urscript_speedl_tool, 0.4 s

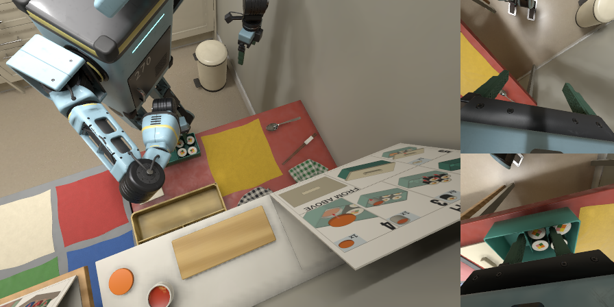R -186 913 367, 9 97 -24, 93 0 36, 48. L 99 732 701, 0 100 -1, 45 1 89, 110. Base. Camera 964, 4 94 33, 100 -4 0

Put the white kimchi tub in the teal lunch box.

speedl(in_tool([-0.009, 0.003, -0.021, 0.00, 0.00, 0.00]), a=5) # right
rq_move(143) # right
speedl(in_tool([0.000, 0.000, 0.000, 0.00, 0.00, 0.00]), a=5) # left
rq_move(0) # left
set_base([0.000, 0.000, 0.000])
